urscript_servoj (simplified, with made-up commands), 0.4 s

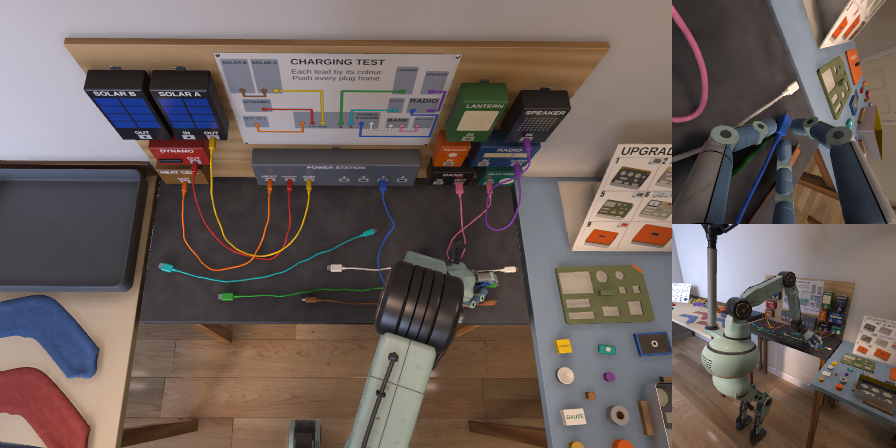R joints 13 52 106 72 -47 45, 474 -303 786, 22 -78 -59, -76 -51 40, 20, tips 0 -18 146, 15 8 146, -16 9 146. Torso joints 263. Base. Camera 178 31 1877, 35 2 -94, 9 -100 1
servoj([0.2250, 0.9025, 1.8576, 1.2505, -0.8181, 0.7931])
rq_move(219)
set_thumb([0.000, -0.018, 0.146])
set_index([0.015, 0.008, 0.146])
set_middle([-0.016, 0.009, 0.146])
set_torso([0.263])
set_base([0.000, 0.000, 0.0000])

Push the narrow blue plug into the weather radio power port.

servoj([0.2241, 0.9143, 1.8515, 1.2465, -0.8198, 0.8000])
rq_move(220)
